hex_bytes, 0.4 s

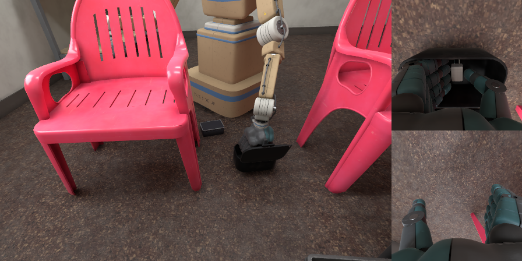R -443 440 1190, 0 100 1, 65 0 -76, 156, tips 0 -96 181, 43 93 184, 14 93 184, -14 93 184, -43 93 184. L 254 703 737, 0 100 -1, 100 0 9, 34, tips 0 32 180, 43 -28 184, 14 -28 184, -14 -28 184, -43 -28 184. Camera 743, -3 59 81, 100 4 0

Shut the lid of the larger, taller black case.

8008008008008008000008008008008008008008008008008008008008008008007FE802714800800800C178008008008007F08008007F08008007F08008007F1801
